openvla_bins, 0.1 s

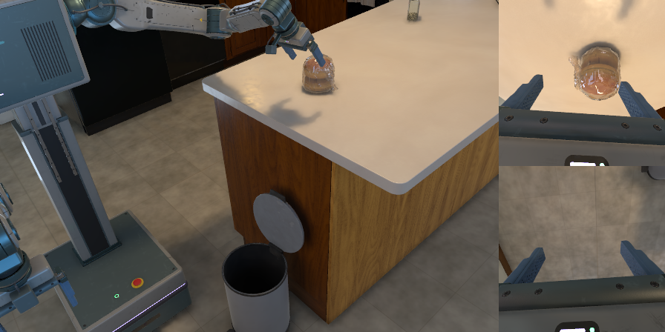R -389 283 777, 9 79 60, 77 -43 46, 110. L 177 -333 1290, 51 46 73, -65 -35 67, 110. Camera 1590, -9 -79 -60

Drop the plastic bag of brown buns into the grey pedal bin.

128 128 128 128 128 128 255 129 122 134 131 125 125 255
